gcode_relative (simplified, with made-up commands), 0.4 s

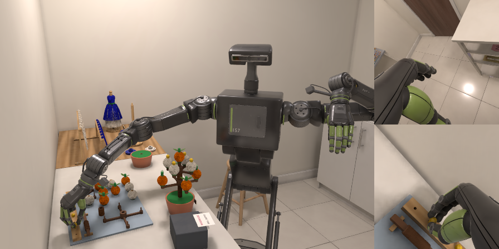R 644 -532 44, 5 0 -100, 83 -56 4, 5, tips 15 36 124, 24 55 125, 6 56 125, -10 41 57, -21 40 52. L 318 324 329, 0 0 -100, -100 0 0, 96, tips 15 12 123, 21 -106 124, 4 -106 125, -13 -107 122, -28 -104 102. Base. Camera 1459 177 721, -91 -31 -29, -32 95 -1

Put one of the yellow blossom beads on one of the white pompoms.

T1 G91 G1 X-1.6 Y-0.4 Z23.6 A0.0 B0.0 C0.0 S0.0
T1 M100 (ring) -0.9 1.4 -1.0
T1 M100 (little) -0.6 1.7 -1.6
